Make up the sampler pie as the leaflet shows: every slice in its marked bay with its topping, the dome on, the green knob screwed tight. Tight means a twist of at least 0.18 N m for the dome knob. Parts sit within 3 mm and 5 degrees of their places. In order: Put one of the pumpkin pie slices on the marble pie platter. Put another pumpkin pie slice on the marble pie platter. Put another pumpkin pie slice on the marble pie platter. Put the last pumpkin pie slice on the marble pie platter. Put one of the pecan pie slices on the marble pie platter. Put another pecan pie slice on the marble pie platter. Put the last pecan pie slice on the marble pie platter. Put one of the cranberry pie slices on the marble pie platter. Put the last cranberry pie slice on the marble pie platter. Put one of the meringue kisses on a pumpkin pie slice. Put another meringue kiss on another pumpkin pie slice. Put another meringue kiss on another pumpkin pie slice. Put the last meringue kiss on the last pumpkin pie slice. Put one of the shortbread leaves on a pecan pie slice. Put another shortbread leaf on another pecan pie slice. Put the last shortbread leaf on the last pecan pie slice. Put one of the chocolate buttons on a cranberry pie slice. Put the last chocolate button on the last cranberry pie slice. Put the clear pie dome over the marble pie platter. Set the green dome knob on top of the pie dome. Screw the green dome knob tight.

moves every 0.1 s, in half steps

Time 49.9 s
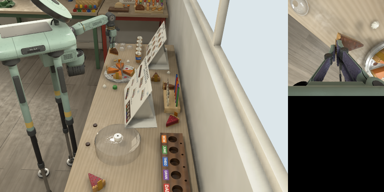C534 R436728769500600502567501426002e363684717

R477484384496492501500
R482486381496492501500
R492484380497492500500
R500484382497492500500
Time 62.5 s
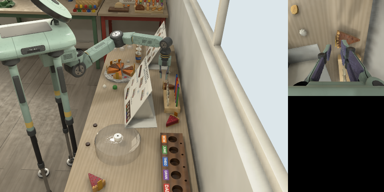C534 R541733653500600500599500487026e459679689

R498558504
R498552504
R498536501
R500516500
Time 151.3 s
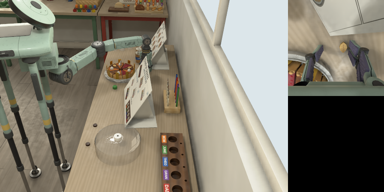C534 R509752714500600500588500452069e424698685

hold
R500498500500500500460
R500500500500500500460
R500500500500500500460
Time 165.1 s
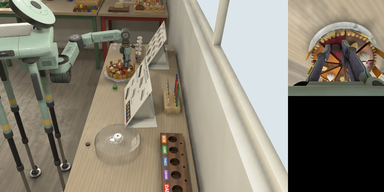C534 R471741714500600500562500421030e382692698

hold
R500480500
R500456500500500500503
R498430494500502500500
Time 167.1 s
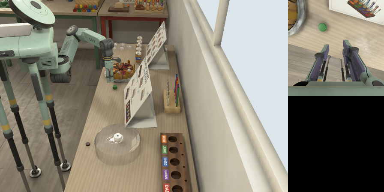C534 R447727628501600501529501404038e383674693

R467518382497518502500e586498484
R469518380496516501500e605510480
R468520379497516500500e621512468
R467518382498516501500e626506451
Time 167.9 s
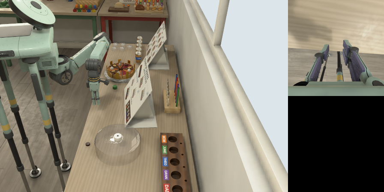C534 R433735576501600501503501400038e434675669

R477518374497516502500e609516366
R484518377497514500500e585508364
R488518379497512500500e564504363
R494518374497512500500e560530361
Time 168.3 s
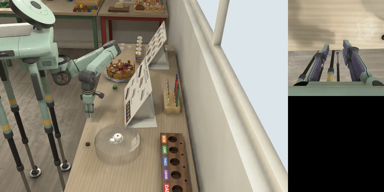C534 R430738549500600501493501400038e454676639

R498520373497512500500e547534364
R502520375497512500500e526518372
R505516378497510500500
R504516384497508500500
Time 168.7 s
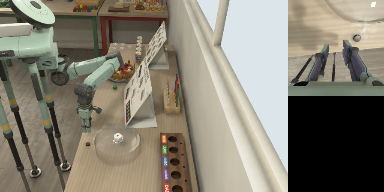C534 R430742522500600501485501401038e461681610

R505516395497508500500
R505512421
R501508449
R502506473
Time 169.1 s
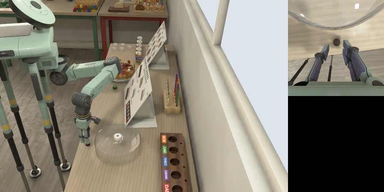C534 R430744507500600501482501402038e460682593

hold
hold
R500500500
R500502500
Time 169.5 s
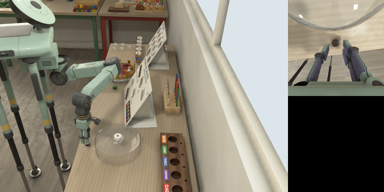C534 R431745507500600500482500402038e460683592

R501514502
R500526503
R500532503
R500528503
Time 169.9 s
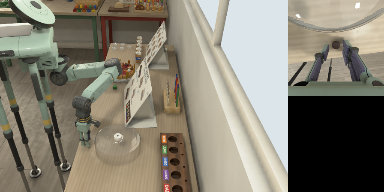C534 R431750507500600500482500402038e461685592

R501520502
R500512500
hold
hold
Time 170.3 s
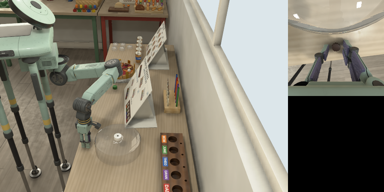C534 R431752507500600500482500402038e461686592

R500500500500500500482
hold
hold
hold
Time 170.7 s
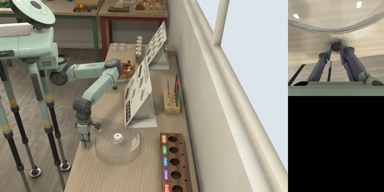C534 R431753507500600500482500402022e461686592

hold
hold
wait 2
R500480500
R500458503500502500500
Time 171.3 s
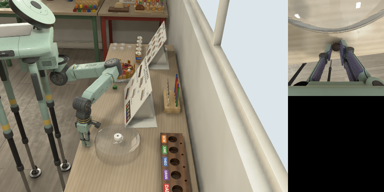C534 R431751507500600500482500402022e461685593

R499440521500504500500e498478524
R498434547500506500500e500476546
R497446578500508500500e502476574
R496462604500512500500e503486599
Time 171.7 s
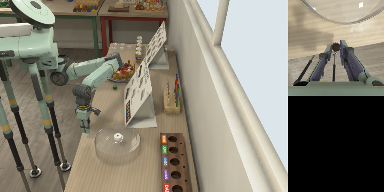C534 R430738517500600499478499403022e461680603

R497478618503516500500e501498613
R501488623503518500500e496512619
R507492628501520502500
R516494626501520502500
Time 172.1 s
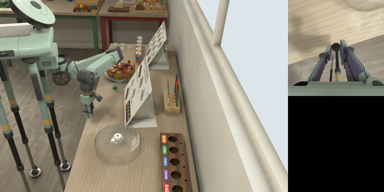C534 R431734547500600498463499407022e459682630

R522494624503520500500
R525494625503522500500e447526634
R528494625503524500500e428518633
R529494624503524500500e407502629
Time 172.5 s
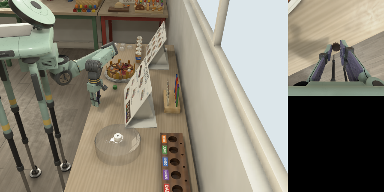C534 R437732575501600499448499415022e447688660

R532494624503524500500e386488625
R533494618501524502500e377486606
R536492619501526502500e376490588
R538492622503526500500e373492577
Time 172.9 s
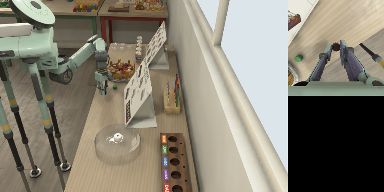C534 R444731601500600499433499426022e420686685

R538492619502524499500e381492556
R539494624502524499500e386492542
R538494622503524500500e403492529
R541492622503524500500e415484517
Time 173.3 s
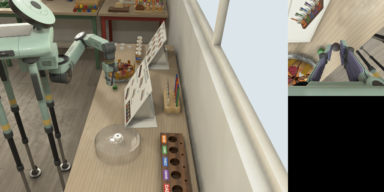C534 R452729628500600499420499440022e396685695

R541492620502522499500e433494511
R540492618502522499500e444488505
R541494620502520499500e460492503
R541494620502518499500e475502504
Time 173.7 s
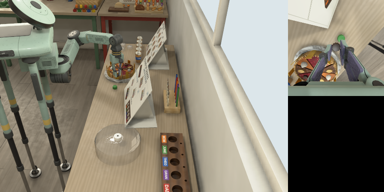C534 R461727655500600499412499453022e383684697

R540498621502518499500e483490498
R539504616502516499500e490490497
R536516606502512499500
R531530590503510500500
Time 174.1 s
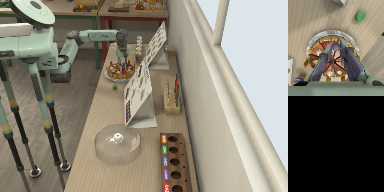C534 R467728676500600498407499463022e381684697

R521538554
R510538523503502498500
R504524505
hold
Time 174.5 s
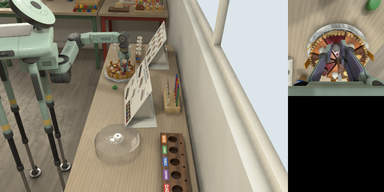C534 R470735684500600499406500465022e382688698

hold
hold
R501510502500502500500
R501520502
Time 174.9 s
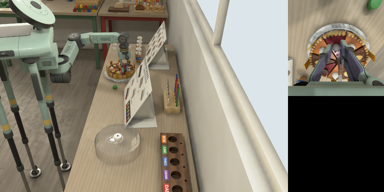C534 R470737684500600500406500466022e382689698

R501522502
R500520500
R500514500
R500506500500500500508
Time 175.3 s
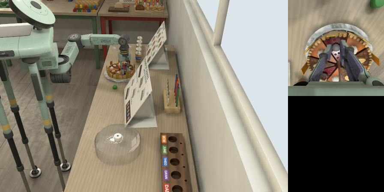C534 R470741684500600500406500466022e381691698

R500502500
hold
hold
hold
hold
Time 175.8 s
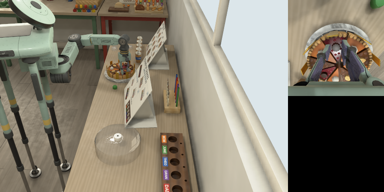C534 R470741684500600500406500466030e381691698

R500480500
R502458496500500500510
R501442479
R500438457500500500528
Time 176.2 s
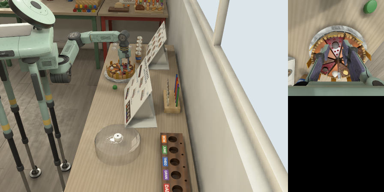C534 R470731681500600500406500466039e382687697

R501450426
R501464399
R501480383
R502490378
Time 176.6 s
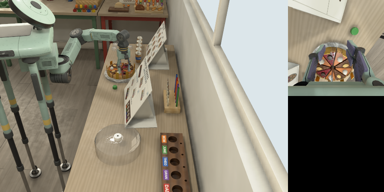C534 R471724658500600500406500466058e388680695

R502498378
R502500378
R502500375
R501498376
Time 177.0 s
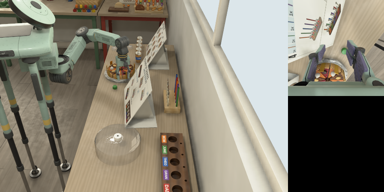C534 R471724631500600500406500466058e400674690

R502500375e584498466
R502500378e591508461
R502500375e588494448
R502498380e592506442
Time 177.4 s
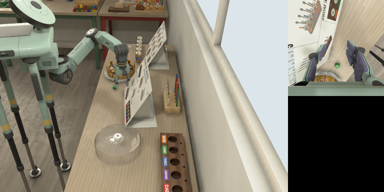C534 R472723604500600501406500466058e419673680

R502498378e593510434
R502500375
R502498378e576492414
R501496376e581512408
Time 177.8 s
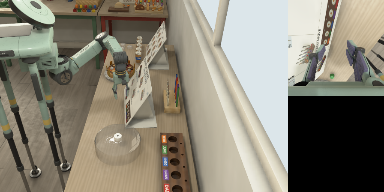C534 R472723577500600500406500466058e439672663

R502500378e571510402
R504502376
R502498375499502498500
R502498378
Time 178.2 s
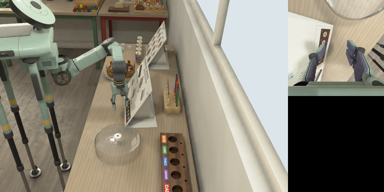C534 R472723549500600500406500467058e452672640

R502498378
R504498376
R504498376
R503498379
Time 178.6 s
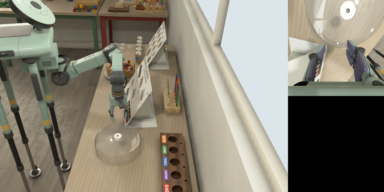C534 R473723526499600501406500467058e458672614

R504498384
R503500399
R503500425
R502498450
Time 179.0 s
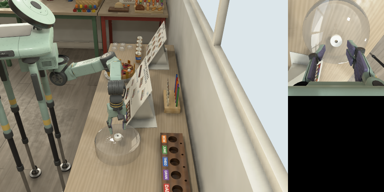C534 R473722503499600501406500467058e456674591

R504498479
R504500495
hold
hold
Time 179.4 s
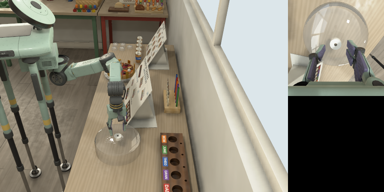C534 R473722500500600500406500467058e456674588

R501520504
R499540508
R499548508
R498546507
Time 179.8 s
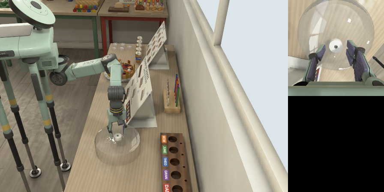C534 R473731502500600500406500467058e457677590

R500532503
R500514500
R500506500
hold
